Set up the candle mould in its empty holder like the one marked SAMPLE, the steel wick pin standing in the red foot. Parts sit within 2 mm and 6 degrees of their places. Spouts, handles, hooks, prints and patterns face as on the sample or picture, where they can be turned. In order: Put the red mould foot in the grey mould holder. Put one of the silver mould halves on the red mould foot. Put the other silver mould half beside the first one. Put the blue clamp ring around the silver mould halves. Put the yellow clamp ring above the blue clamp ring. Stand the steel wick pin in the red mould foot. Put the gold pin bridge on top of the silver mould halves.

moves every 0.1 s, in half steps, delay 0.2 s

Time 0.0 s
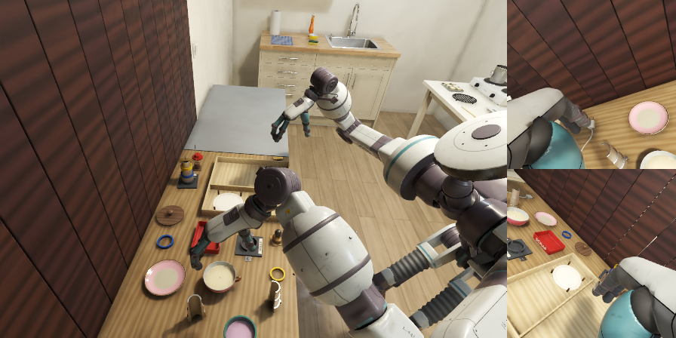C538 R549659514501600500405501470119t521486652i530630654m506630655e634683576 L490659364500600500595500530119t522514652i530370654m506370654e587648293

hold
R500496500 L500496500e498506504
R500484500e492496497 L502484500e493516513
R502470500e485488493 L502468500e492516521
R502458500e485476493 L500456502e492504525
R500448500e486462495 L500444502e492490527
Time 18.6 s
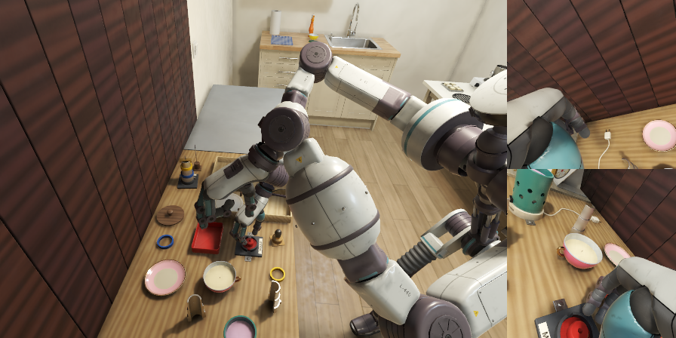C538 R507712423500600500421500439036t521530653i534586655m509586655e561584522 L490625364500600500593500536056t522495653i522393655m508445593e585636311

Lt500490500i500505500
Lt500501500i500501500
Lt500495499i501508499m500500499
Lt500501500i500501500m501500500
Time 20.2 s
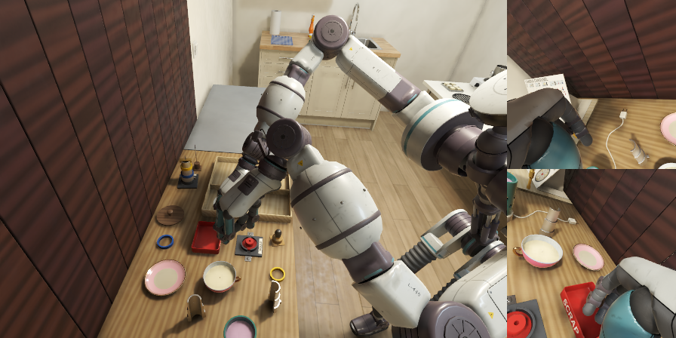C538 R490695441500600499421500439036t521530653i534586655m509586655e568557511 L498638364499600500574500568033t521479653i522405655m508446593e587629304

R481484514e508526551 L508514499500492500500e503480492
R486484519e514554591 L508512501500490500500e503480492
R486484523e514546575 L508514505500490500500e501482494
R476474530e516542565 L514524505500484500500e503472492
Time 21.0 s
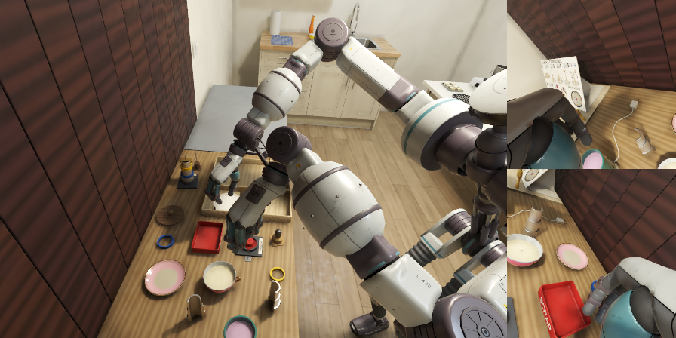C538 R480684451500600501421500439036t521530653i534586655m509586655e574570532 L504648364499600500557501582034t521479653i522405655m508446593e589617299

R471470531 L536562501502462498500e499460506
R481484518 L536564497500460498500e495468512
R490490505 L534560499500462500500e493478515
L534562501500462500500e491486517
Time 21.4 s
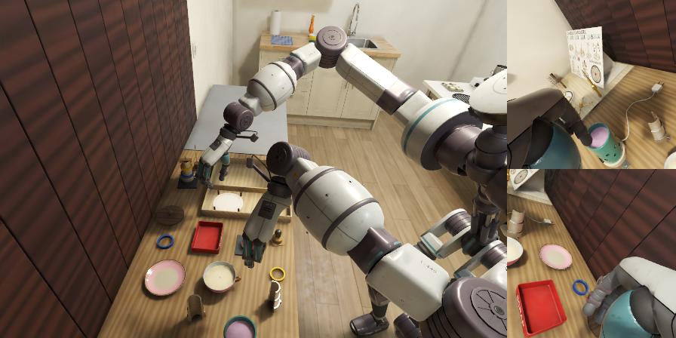C538 R472676459500600499421500439036t521530653i534586655m509586655e576575538 L512661365500600500532500595034t521479653i522405655m508446593e589609300

L534564501500462498500e491498515
L532560501500462498500e490496519
L532562501500462498500e491490517
L528554502500464500500e492482519
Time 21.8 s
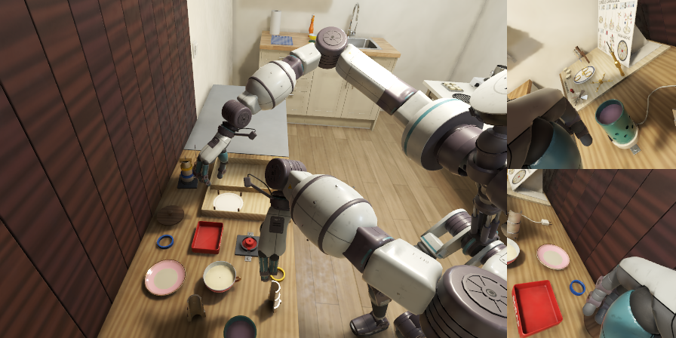C538 R472676460500600500421500439036t521530653i534586655m509586655e576575537 L519674365500600500504500600034t521479653i522405655m508446593e588608303

L526552500500466498500e492486519
L516536501500472498500e493486517
L510528501502480498500e493492515
L504516502502490500500e497492508
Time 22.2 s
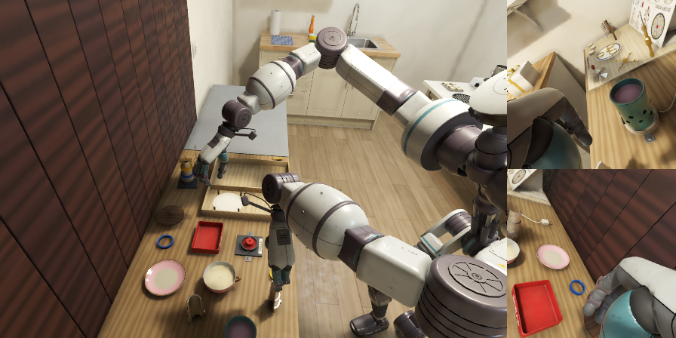C538 R472675460500600500421500439036t521530653i534586655m509586655e576575537 L525686365500600499479500598034t521479653i522405655m508446593e586604307

L500506500500496500500
L500500500
hold
hold
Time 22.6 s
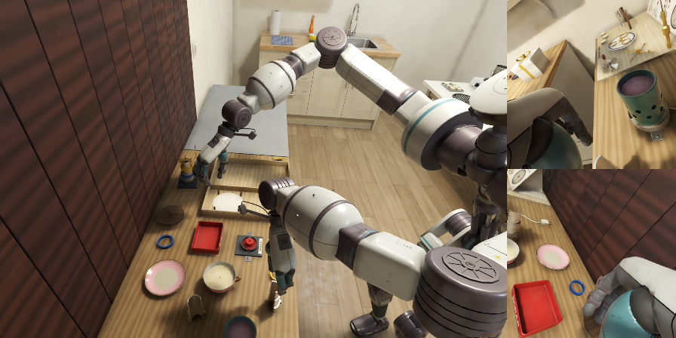C538 R472676460500600500421500439036t521530653i534586655m509586655e576575537 L526689365500600500472500596034t521479653i522405655m508446593e585604308

L502518498e497492508
L502534496500498500500e497486510
L502538496e495498510
L500534498500498500500e496510504
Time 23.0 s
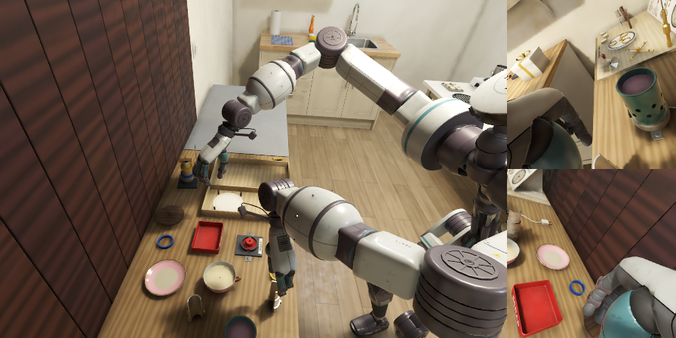C538 R472675460500600500421500439036t521530653i534586655m509586655e576575537 L526692365500600500471500596034t521479653i522405655m508446593e585602309

L500530500e495514506
L502530500
L500514500
L500506500
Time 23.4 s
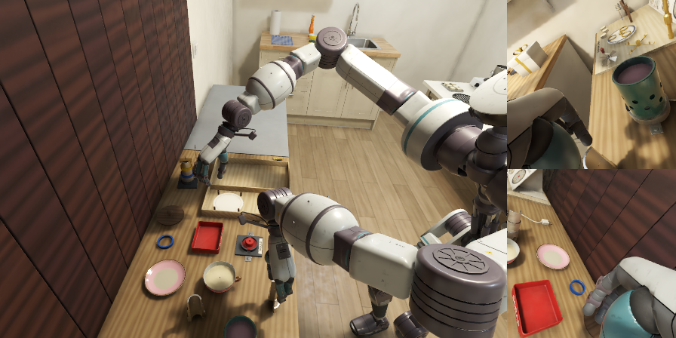C538 R472676460500600500421500439036t521530653i534586655m509586655e576575537 L526699364500600500470500596034t521479653i522405655m508446593e584605310

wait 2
Lt500498500i500501500
Lt500495500i500505500
Lt500491500i500508500
Lt500489500i501511500
Lt500490500i501511500
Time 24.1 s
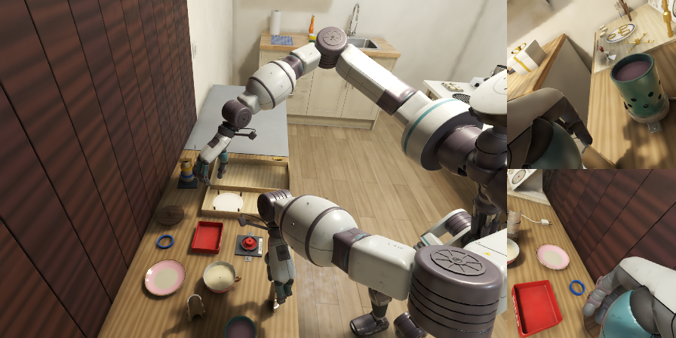C538 R472676460500600500421500439036t521530653i534586655m509586655e576575537 L526699365500600500471500596030t521476653i522407655m508446593e584605310

Lt500501500i500501500
Lt501495498i501506498m500500498
Lt501486496i502514496m500501496
Lt502479494i503520494
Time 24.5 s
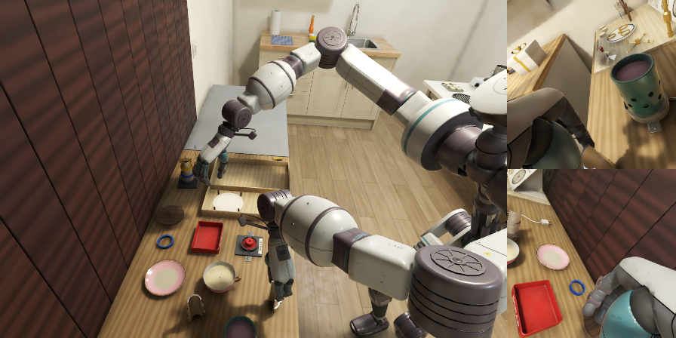C538 R472676460500600500421500439036t521530653i534586655m509586655e576575537 L526699365500600500471500596020t521471653i522414655m508446593e584605310

Lm500500496
Lt502479495i503521494m500500496
Lm500500496
Lm500500496
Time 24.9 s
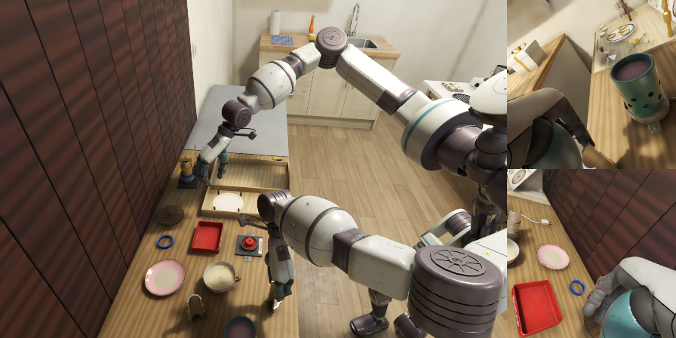C538 R472676460500600500421500439036t521530653i534586655m509586655e576575537 L526700364500600500470500596016t521468652i523417654m508446588e584605310

L500498500m500500496
L500490502500508500500
L499480506500516500500m500500496
L495476516500526500500
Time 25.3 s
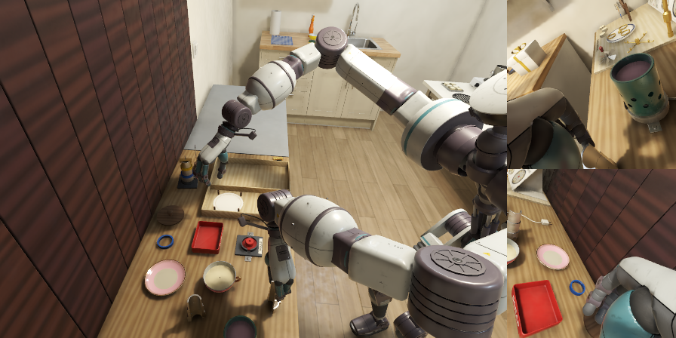C538 R472676460500600500421500439036t521530653i534586655m509586655e576575537 L526699365500600500471500596016t521468652i523417654m509446583e584605310

L492476525500532500500
L489478533500536500500m500498498
R500500500 L487482537500538500500e497476514
L485486539500540500500e497474516
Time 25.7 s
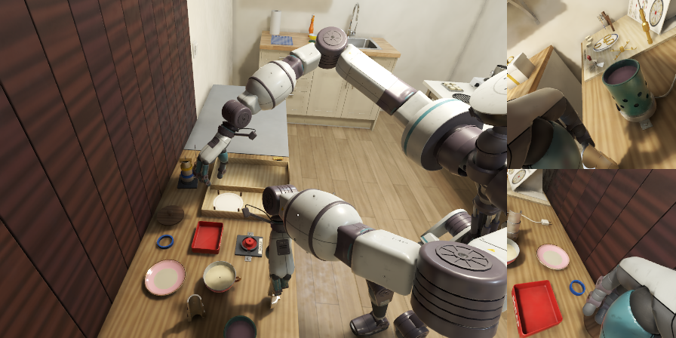C538 R472675460500600500421500439036t521530653i534586655m509586655e576575537 L525695368500600500490500600016t521468652i523417654m509446580e584601311

L485486539500540500500e499476512
L485484541500540500500e499480512
L487490541500538500500e497486512
L486486543502538502500e499484510
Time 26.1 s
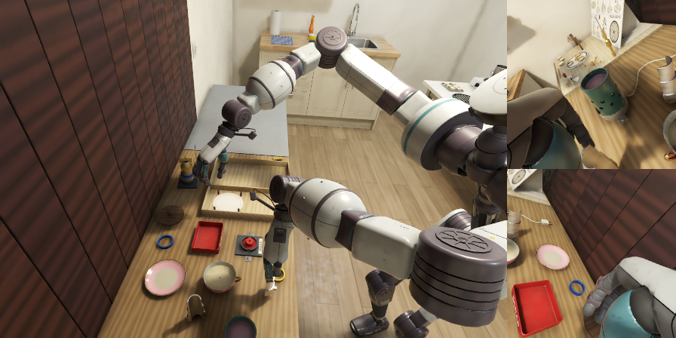C538 R472675460500600500421500439036t521530653i534586655m509586655e576575537 L522692376501600500519500598017t521468652i523417654m509444578e583596315

L486488543502538502500e499486510
L486490543500540500500e499488510
L486490543500540500500e499488510
L484490546502540500500e501488506
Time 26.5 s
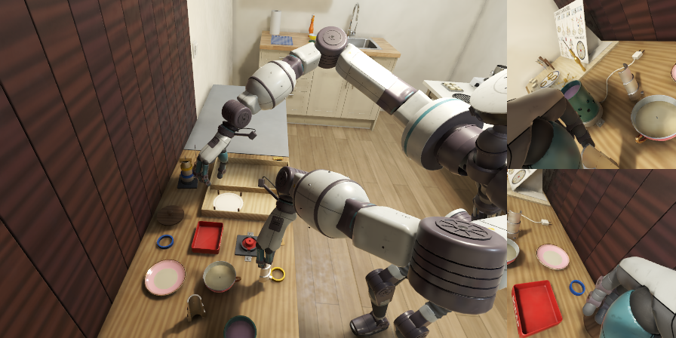C538 R472676460500600500421500439036t521530653i534586655m509586655e576575537 L519689386500600500546500589017t521468652i523417654m509444578e583593318

L484490544502538502500
L484492544502538502500
L486494543502538500500
L486494543502540500500e500496502
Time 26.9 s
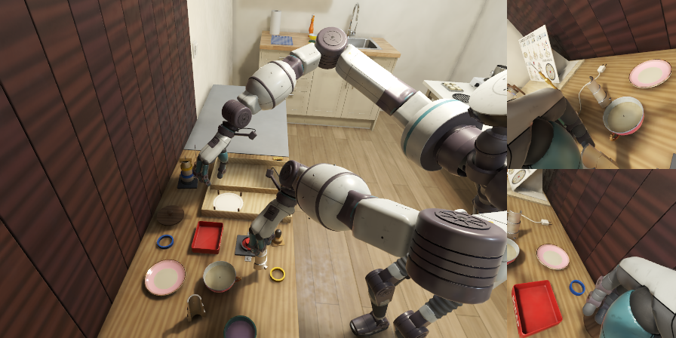C538 R472675460500600500421500439036t521530653i534586655m509586655e576575537 L516687395500600500569500572017t521468652i523417654m509444578e583591319

L485494541500540500500e500492504
L485496541500538502500e500496502
L485498541502538502500e498504502
L485498541502538500500e500504498
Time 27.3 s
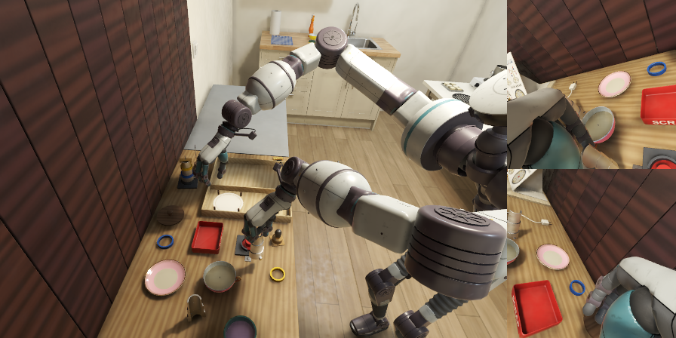C538 R472675460500600500421500439036t521530653i534586655m509586655e576575537 L512686404501600499587500550017t521468652i523417654m509444578e582590321

L485498539502540500500e500504498
L487502537502540500500e500508496
L487502535502538500500e499510494
L490506529502534500500e499514492
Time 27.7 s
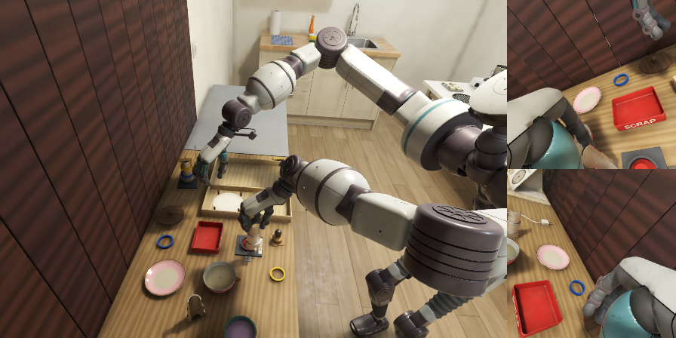C538 R472676460500600500421500439036t521530653i534586655m509586655e576575537 L509686413501600499597500523017t521468652i523417654m509444578e582591321

L492506523502530500500e501508492
L495512512502524500500
L497508506502516500500
L498504502502508500500
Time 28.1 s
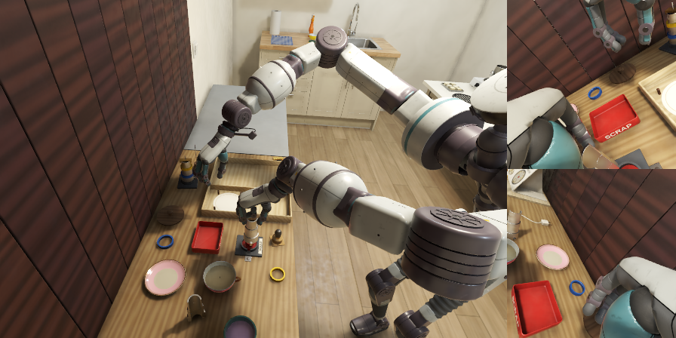C538 R472676460500600500421500439036t521530653i534586655m509586655e576575537 L507687418501600499600499499017t521468652i523417654m509444578e582593320

Lt503479495
hold
hold
L500500498
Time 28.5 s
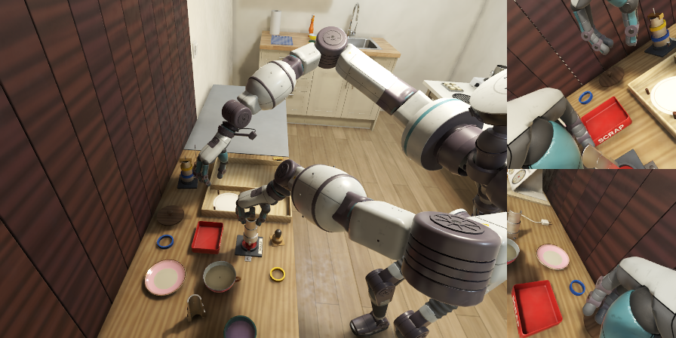C538 R472675460500600500421500439036t521530653i534586655m509586655e576575537 L507688419501600500600499494017t521468653i523417654m509444578e582594319

L498504496
L497508494
L497508494500498500500
L498508496
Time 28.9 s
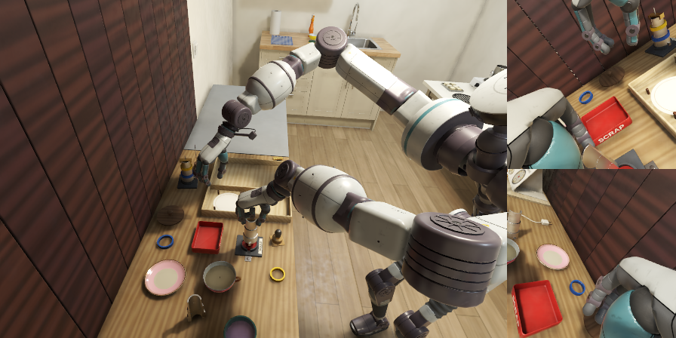C538 R472676460500600500421500439036t521530653i534586655m509586655e576575537 L507689419501600500600499494017t522468653i523417654m509444578e582595319

L498508498
L498510498
L500510500
L500510500
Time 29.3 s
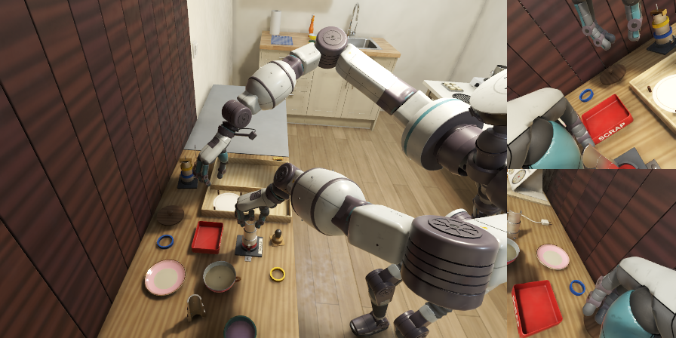C538 R472676460500600500421500439036t521530653i534586655m509586655e576575537 L506691418501600500600499495017t522468653i523417654m509444578e582596319

L500510502
L500510502
L502510502e497500508
L502510502496500500500
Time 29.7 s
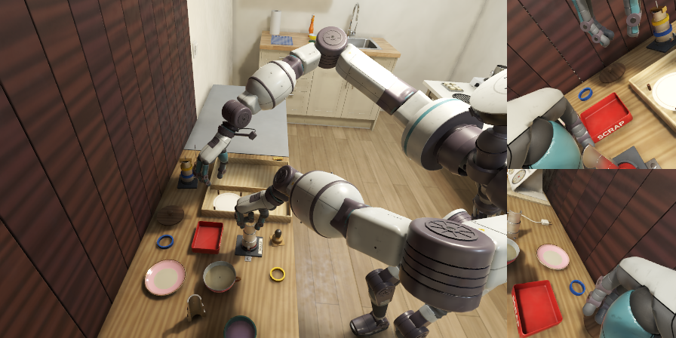C538 R472675460500600500421500439036t521530653i534586655m509586655e576575537 L506693418501600500600499495017t522468653i523417654m509444578e581598319

L503508506494500503500
L503510506494500503500
L502508504496500502500
L500508500
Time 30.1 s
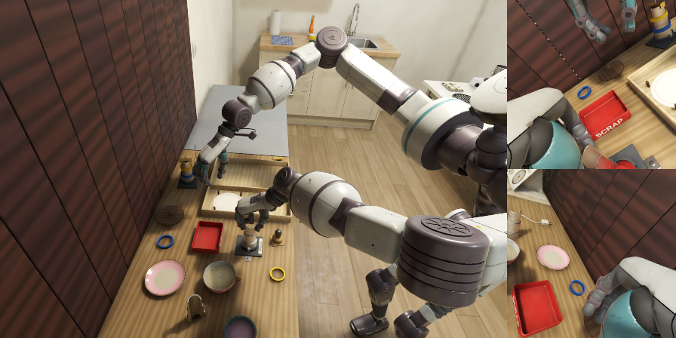C538 R472676460500600500421500439036t521530653i534586655m509586655e576575537 L507695419500600498600500495017t522468653i523417654m509444578e581597322

L500500498
L500498498
hold
hold
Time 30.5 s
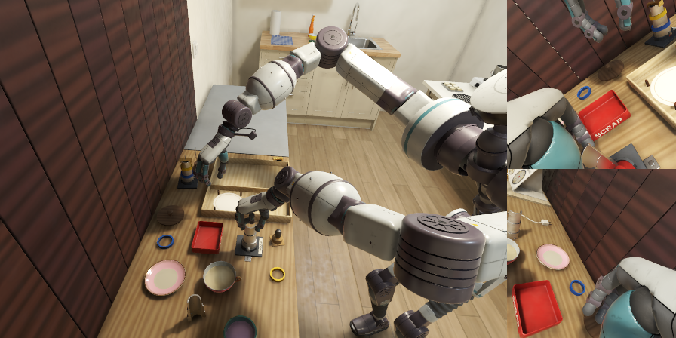C538 R472675459500600500421500439036t521530653i534586655m509586655e576575537 L507696419499600496600501495017t522468653i523417654m509444578e580598322

hold
hold
Lt502483496i502516496
Lt501493499i501506499
Lt500501500i500499500
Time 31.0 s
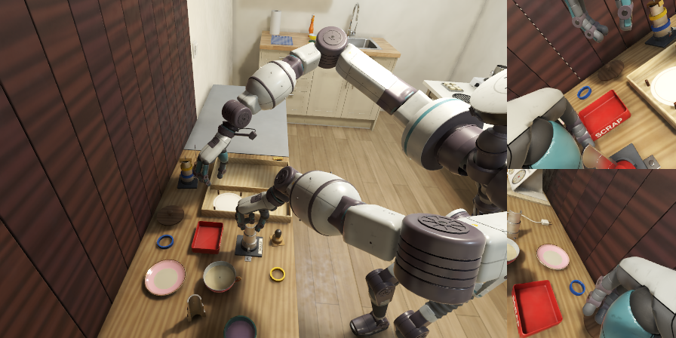C538 R472675460500600500421500439036t521530653i534586655m509586655e576575537 L507696419499600496600501495017t522468653i523416654m509444578e580598322

hold
L502502500t500501500
Lt500501500i500500499
Lt500502500i499498500
L500500500t500505500i499496500
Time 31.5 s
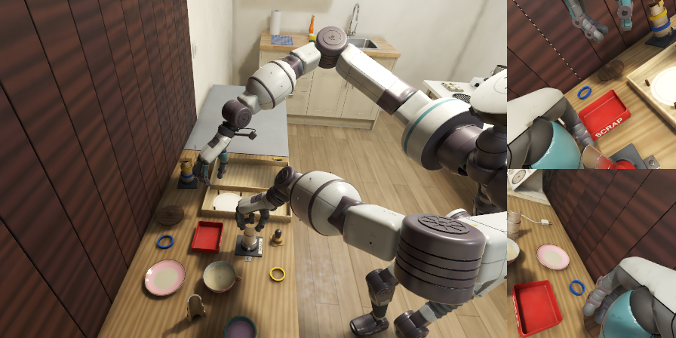C538 R472675460500600500421500439036t521530653i534586655m509586655e576575537 L507696419499600496600501495021t521470653i523414654m509444578e580598322

Lt500504500i499496500
Lt500503500m500501504
Li500499500m500500507
Lt500501500m500500507
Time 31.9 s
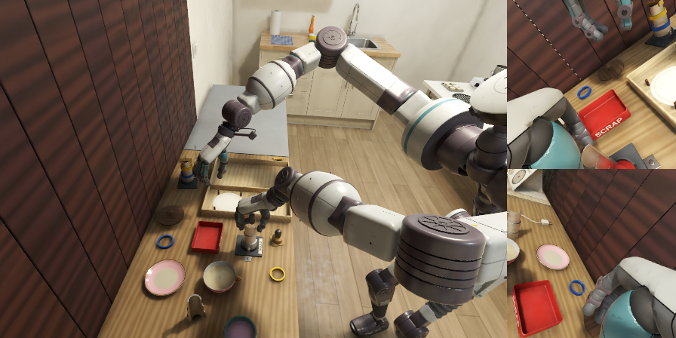C538 R472676460500600500421500439036t521530653i534586655m509586655e576575537 L507696419499600496600501495027t521474653i522410654m509444579e580598322

Li500499500m500500508
Lm500501506
Lm500501506
L500498500t500503500i499498500m500500503
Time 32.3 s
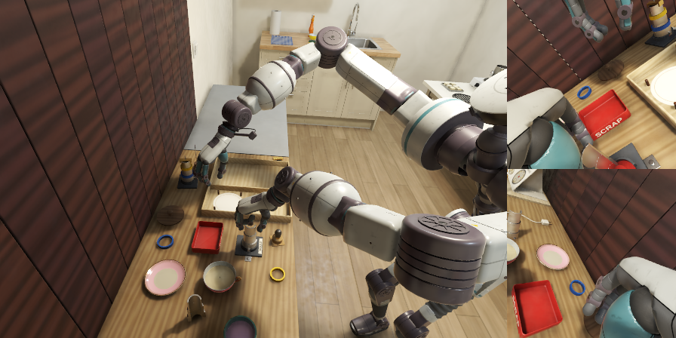C538 R472675460500600500421500439036t521530653i534586655m509586655e576575537 L507696419499600496600501495027t521475653i522409654m509445589e580598322

L500480498504500500500t500505500i499496500m500500502
L497460494508498497500m500500501
L483446471506494497500e514476475
L467446447502488500500e518472472
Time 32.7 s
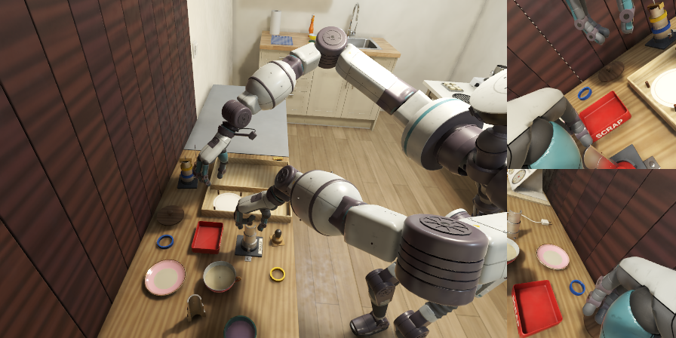C538 R472676460500600500421500439036t521530653i534586655m509586655e576575537 L507692418500600499600500495033t521479653i521406654m509445592e581596320

L453456424500486500500e521476464
L448472414500486500500e519488464
L444480408500486500500e519496462
L444488406500486500500e515504467
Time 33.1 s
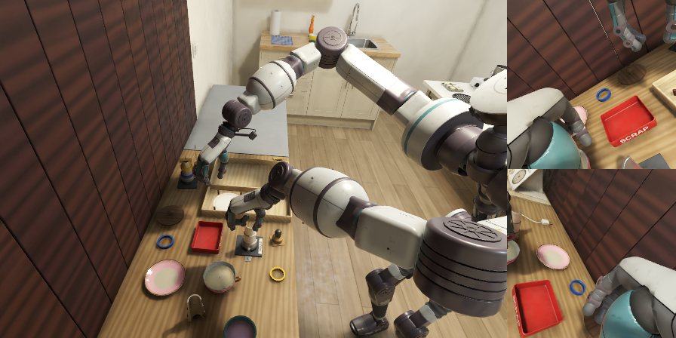C538 R472675460500600500421499439036t521530653i534586655m509586655e576575537 L498683404500600500600500504034t521479653i521405654m509446593e585592313

L444492404500486500500e515504469
L444496406500488500500e510506477
L444498406500488500500e510508477
L444500408500486502500e506514481
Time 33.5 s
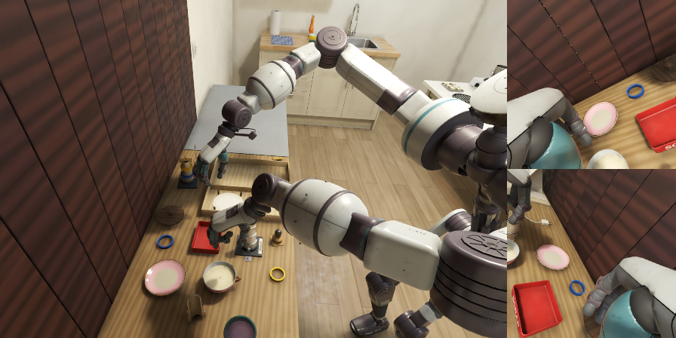C538 R472676460500600500421500439036t521530653i534586655m509586655e576575537 L486681384501600500599499514034t521479653i521405654m509446593e588593307

L444506408500486502500e505516486
L448518408498486500500
L449514418498488502500
L458524431500488500500
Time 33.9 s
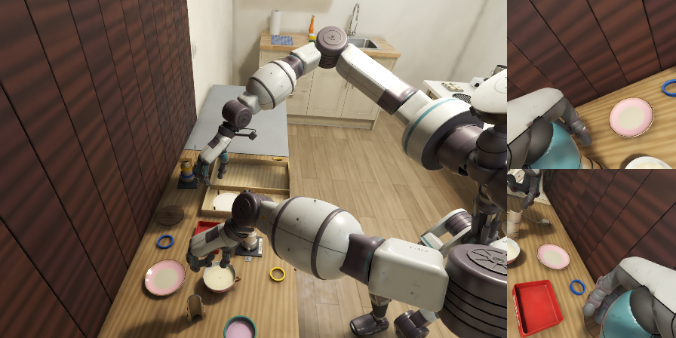C538 R472676460500600500421500439036t521530653i534586655m509586655e576574537 L475682365501600500597499523034t521479653i521405654m509446593e589596303

L472530452500490500500
L483526471498492502500e496510504
L493518491
hold
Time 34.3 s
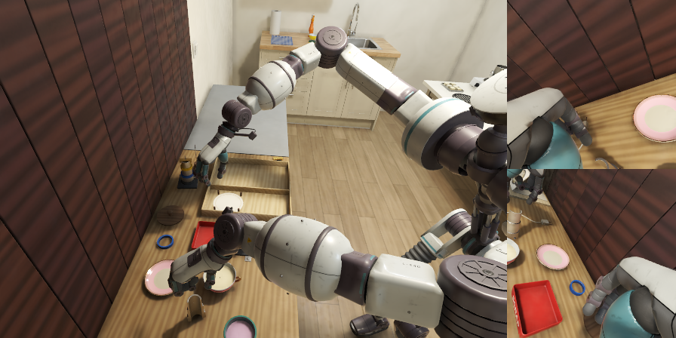C538 R472676459500600500421500439036t521530653i534586655m509586655e576574537 L468688354501600501595499530034t521479653i521405654m509446593e589601303

hold
hold
L500518498
L500534498
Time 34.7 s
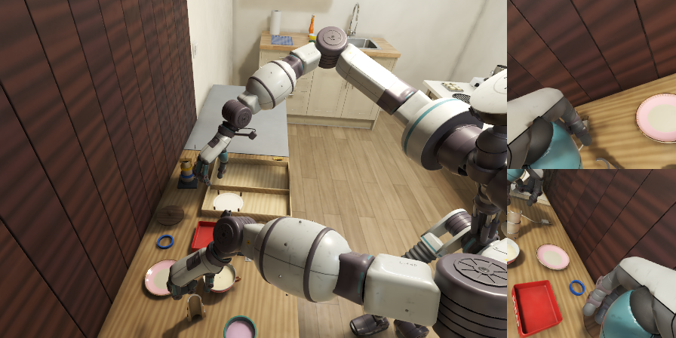C538 R472675460500600500421500439036t521530653i534586655m509586655e576575537 L468688354500600500595500531034t521479653i521405654m509446593e588601304

L502542500500502500500
L500534500
L500530500
L500526500
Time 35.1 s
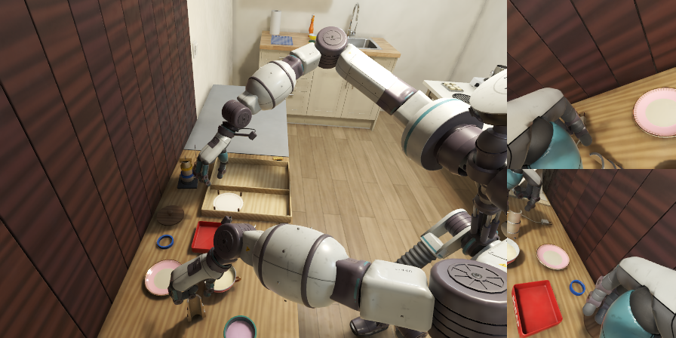C538 R472676460500600500421500439036t521530653i534586655m509586655e576575537 L468695353500600500595500530034t521479653i521405654m509446593e588606303

L500516500
hold
hold
hold
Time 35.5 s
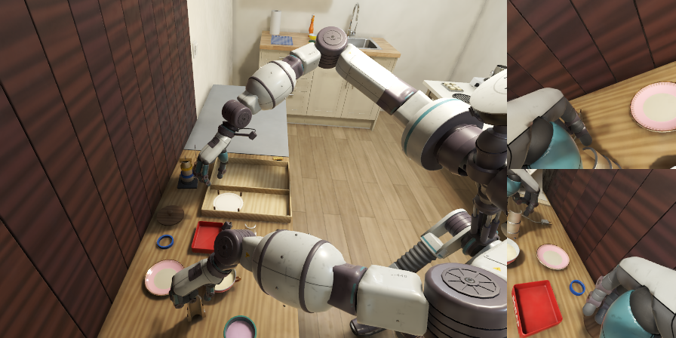C538 R472675460500600500421500439036t521530653i534586655m509586655e576575537 L468699353500600500595500530034t521479653i521405654m509446593e587608304

Lt500496501i500502501
Lt500492501i500506501
Lt500489500i501509500
Lt500488500i501511500
Lt500494500i501511500
Lt501497499i501504499m500500499
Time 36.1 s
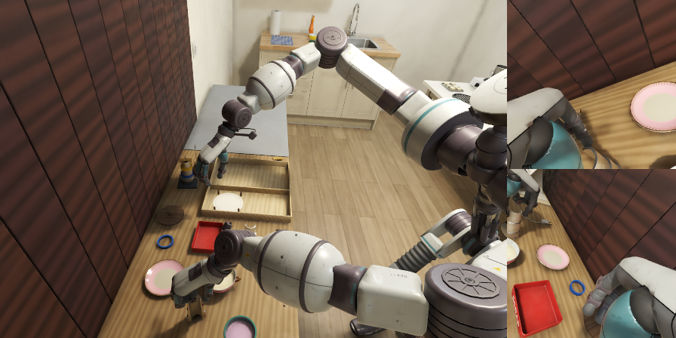C538 R472676460500600500421500439036t521530653i534586655m509586655e576575537 L468699353500600500595500530022t521471654i522411655m509446593e587608304

Lt502489497i502511497m500500496
Lt502479494i503518494
L500500500t502478494i503519495m500500496
Lt502477494i503522494m500500496
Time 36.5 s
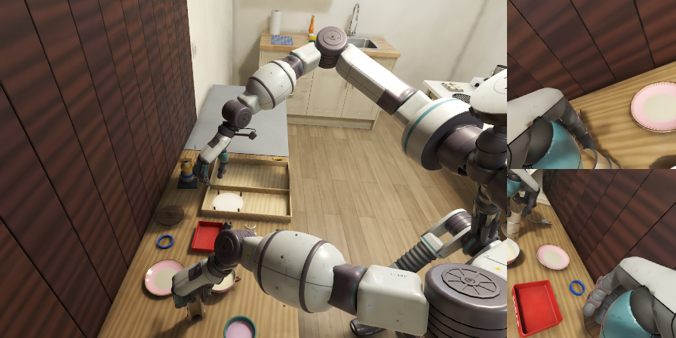C538 R472676460500600500421500439036t521530653i534586655m509586655e576575537 L468699353500600500595500530017t522468653i523416654m509445590e587608304

Lm500500496
Lm500500496
Lm500500496
L500486502e500486502
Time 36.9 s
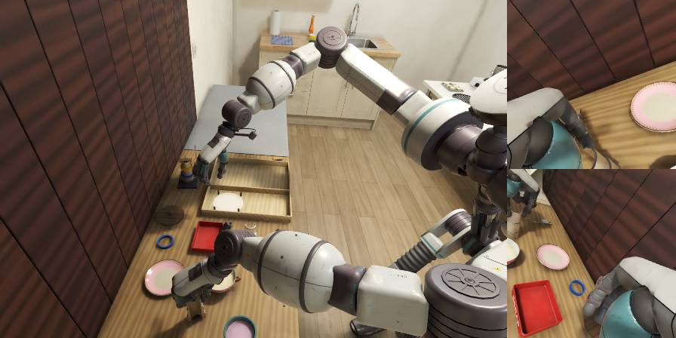C538 R472675460500600500421500439036t521530653i534586655m509586655e576575537 L468699353500600500595500530016t521467653i523416654m509445585e587608304

L503462508500502500500m500500496e504472500
L510436521500504500500e508458497
L521418536500506500500e508452497
L531416556500510498500m500499498e510448499
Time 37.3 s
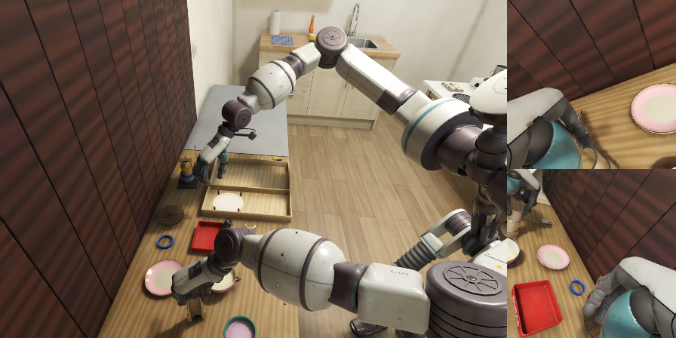C538 R471676459500600500421500439036t521530653i534586655m509586655e576574537 L468694355500600500596500529016t521467653i523416654m509445581e588603304

L534416569500510500500e508450503
L541428579500510498500e507452509
L541432583500512498500e505452514
L546442588500512498500e500460520
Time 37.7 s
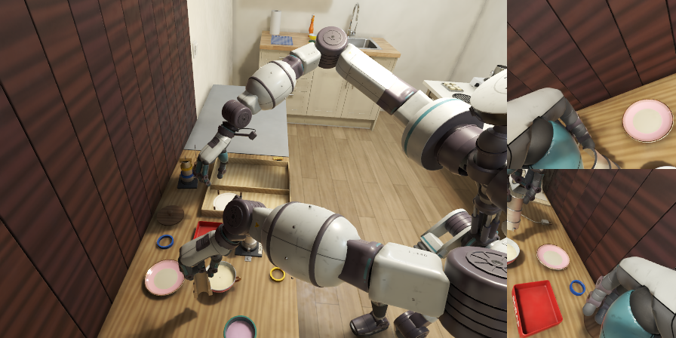C538 R472675460500600500421500439036t521530653i534586655m509586655e576574537 L475677367500600500597501523017t521467653i523416654m509444578e590593304

L546444590502510500500e498460524
L548454592502510500500e496462528
L548458596500512500500
L551466598500512498500
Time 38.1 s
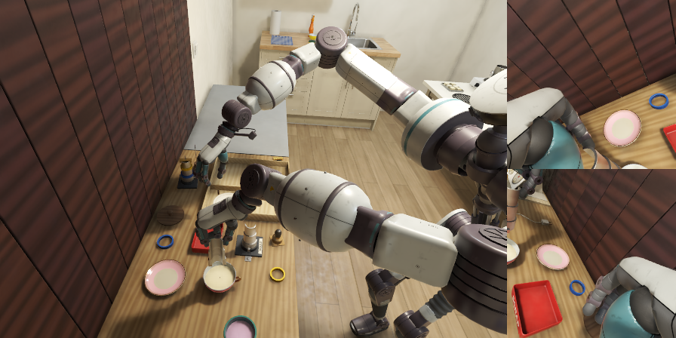C538 R472676460500600500421500439036t521530653i534586655m509586655e576575537 L484665385500600500599500515017t521467653i523416654m509444578e590584309

L553476600500512498500
L551486602500514498500e487482541
L551498600500514500500e486482547
L551518598502512500500e482496548
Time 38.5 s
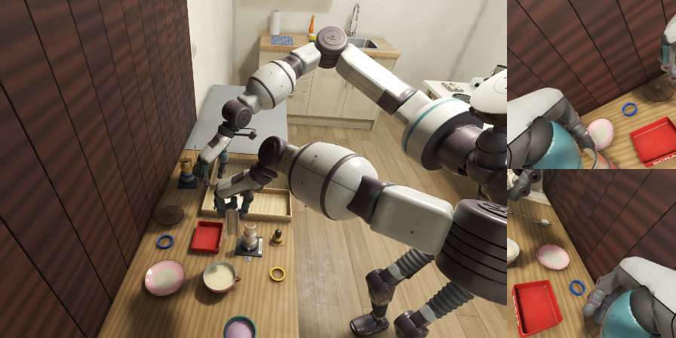C538 R472676460500600500421500439036t521530653i534586655m509586655e576574537 L495659406500600500600500507017t521467653i523416654m509444578e588580317

L546544588502512498500e478518542
L536570569500512498500e475534536
L522594542500508500500e476546526
L512604521502504500500e479552516
